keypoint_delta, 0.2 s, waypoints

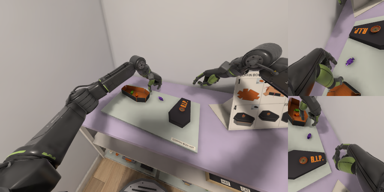R 310 302 396, 0 100 0, -29 0 96, 0, tips 33 78 95, 29 110 121, 5 41 64, -10 38 59, -22 37 54. L 69 387 507, 0 100 5, -89 2 -46, 26, tips 15 -18 124, 15 -75 126, 7 -43 74, -10 -40 66, -21 -39 59. Base. Head 8 41. Camera 484, 0 66 75, 100 0 0

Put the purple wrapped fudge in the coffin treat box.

R500500500t500500500i500500500m500499501r500499501l500500500 L537513495501501486504501499t500500500i500500500m500500500r500500500l500500500 B500500500
